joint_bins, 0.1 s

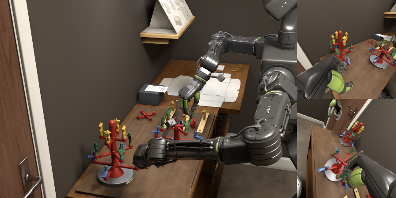R joints 81 39 -90 131 52 -66 52, 370 -28 172, 1 -2 -100, 70 71 -1, 0, tips 14 38 124, 23 53 125, 6 53 124, -10 43 56, -22 42 51. L joints 42 86 -58 96 136 -48 -22, 413 352 165, -19 -58 -79, -95 31 0, 23, tips 15 -20 125, 15 -73 125, 7 -43 74, -10 -41 66, -22 -39 60. Torso joints 453. Base. Camera 82 1457 926, 27 -87 -42, -96 -29 -3

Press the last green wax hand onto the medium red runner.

127 128 128 127 127 129 128 0 129 128 128 128 128 128 128 128 128 128 128 128 128 128 128 128 128 128 128 128 128 128 61 128 128 128 128 128 128 128 128 128 128 128 128 128 128 128 128 128 128 128
